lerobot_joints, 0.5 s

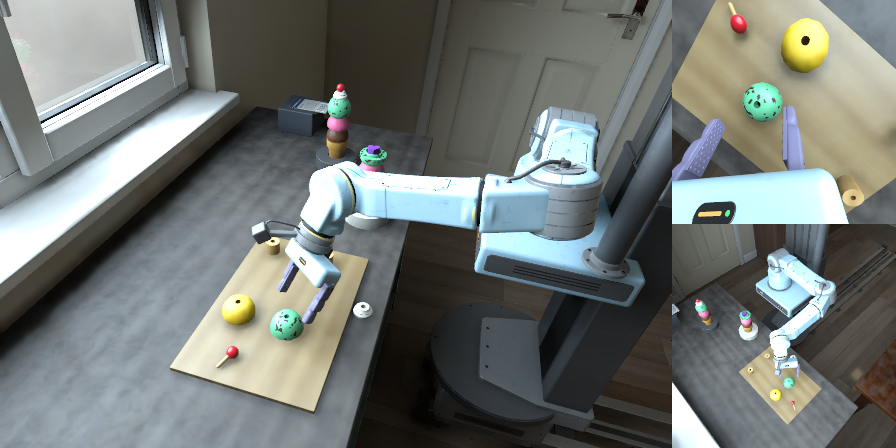R joints -86 79 -80 92 86 75 96, 513 488 826, 33 40 -86, 77 -64 0, 72. Torso joints 460. Camera 302 1021 1398, 19 -78 -60, -96 -28 6
{"j1.pos": -85.7, "j2.pos": 79.2, "j3.pos": -79.9, "j4.pos": 91.6, "j5.pos": 86.5, "j6.pos": 74.8, "j7.pos": 95.6, "grip.pos": 99, "t1.pos": 460.3}

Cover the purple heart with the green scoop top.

{"j1.pos": -84.3, "j2.pos": 83.8, "j3.pos": -78.6, "j4.pos": 87.2, "j5.pos": 90.5, "j6.pos": 72.7, "j7.pos": 98.3, "grip.pos": 88, "t1.pos": 460.0}
